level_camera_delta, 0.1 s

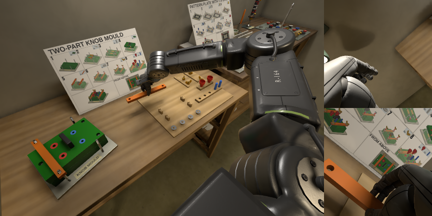R -67 434 524, 1 100 1, -52 0 86, 17, tips 13 25 104, 20 54 106, 5 54 105, -8 35 48, -18 35 43. L -531 193 39, 0 100 0, 62 0 -78, 81, tips 13 10 103, 18 -89 104, 3 -90 105, -11 -90 102, -24 -88 86. Base. Head -38 46. Camera 538, 0 72 70, 100 0 0

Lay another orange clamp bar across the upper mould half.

R452492458500458501485t502519493i498489497m499490496r500500500l500500500 L500500500 B500500500
